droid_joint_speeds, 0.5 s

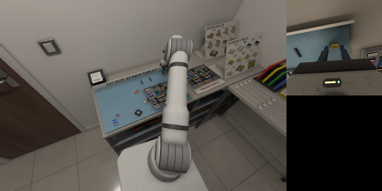R joints 25 57 66 0 57 -27, 686 -287 39, 0 0 -100, 5 -100 0, 39. Torso joints 492. Base. Head -17 52. Camera -4 128 697, 59 -18 -78, -29 -96 0

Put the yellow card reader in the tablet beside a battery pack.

[0.00, 0.05, -0.02, 0.00, -0.03, 0.00, 0.65, 0.000, 0.000, 0.000, 0.000, 0.00, 0.00]
